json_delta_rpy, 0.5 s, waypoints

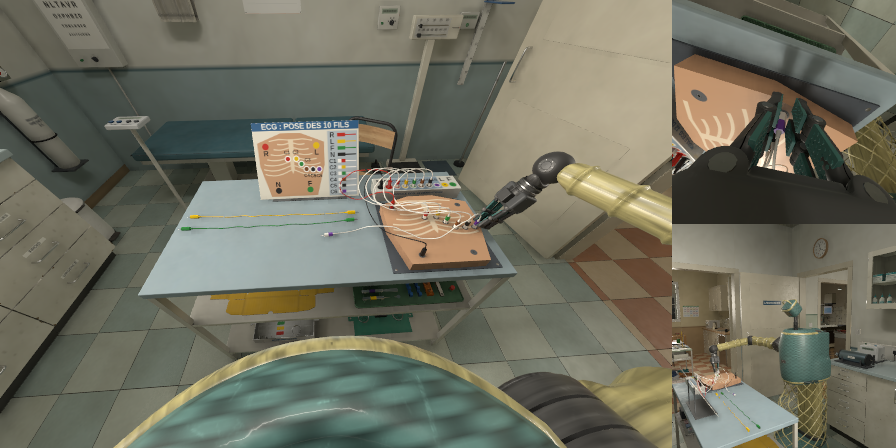R 591 -598 888, 4 38 -92, -100 8 -2, 16. Base. Head -8 47. Camera 129 -16 1452, 68 -9 -73, -14 -99 0

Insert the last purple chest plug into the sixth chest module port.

{"arm": {"position": {"x": -0.5, "y": -3.7, "z": 13.7}, "rotation": {"roll": -0.7, "pitch": 0.4, "yaw": -0.2}, "grip": 0.19}}
